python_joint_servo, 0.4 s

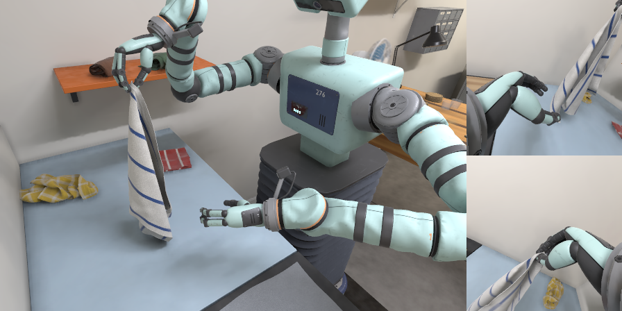R joints 84 23 -18 96 79 -141 109, 584 -61 1222, 29 21 -93, 95 -17 26, 0, tips 13 37 102, 19 47 105, 4 45 104. L joints 50 73 -59 124 7 -21 149, 490 111 986, 12 -90 -42, -99 -9 -9, 50, tips 12 -8 104, 18 -71 106, 4 -70 105. Torso joints 236. Base. Camera 731 502 1414, -49 -69 -53, -82 57 3
right.servo_j([1.472, 0.404, -0.306, 1.675, 1.377, -2.460, 1.910])
right.gripper.move(0.000)
right.move_thumb(0.013, 0.037, 0.102)
right.move_index(0.019, 0.047, 0.105)
right.move_middle(0.004, 0.045, 0.104)
left.servo_j([0.869, 1.281, -1.034, 2.157, 0.123, -0.359, 2.607])
left.gripper.move(0.050)
left.move_thumb(0.012, -0.008, 0.104)
left.move_index(0.018, -0.071, 0.106)
left.move_middle(0.004, -0.070, 0.105)
torso.move(0.236)
base.move(0.000, 0.000, 0.000)

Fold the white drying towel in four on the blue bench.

right.servo_j([1.466, 0.408, -0.319, 1.721, 1.426, -2.525, 1.959])
right.move_thumb(0.014, 0.042, 0.101)
right.move_index(0.017, 0.040, 0.102)
